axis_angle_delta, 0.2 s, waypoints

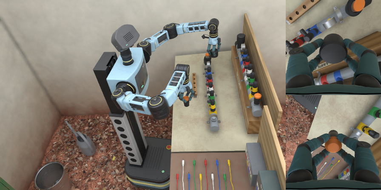R 387 -39 269, 0 0 -100, 78 63 0, 13, tips 19 -14 130, 19 15 131, -19 14 130, -19 -15 130. L 509 475 248, 0 0 -100, 36 93 0, 40, tips 19 28 131, 19 -28 131, -19 -28 131, -19 28 131. Base. Camera 657 -1132 1380, -33 66 -67, 94 27 -20

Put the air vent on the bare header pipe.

right position: 0.1 0.0 0.3; gripper: 0.0; thumb: 0.0 1.2 -0.5; index: 0.0 -2.3 -1.1; middle: 0.0 -2.2 -1.1; ring: 0.0 2.2 -1.1
left position: -3.4 5.7 -1.6; rotation: 0.01 0.01 1.00 47.2; gripper: 2.5; thumb: -0.1 -1.4 -0.3; index: 0.2 2.4 -0.8; middle: 0.2 2.5 -0.8; ring: 0.2 -2.4 -0.8
base: 0.0 0.0 0.0
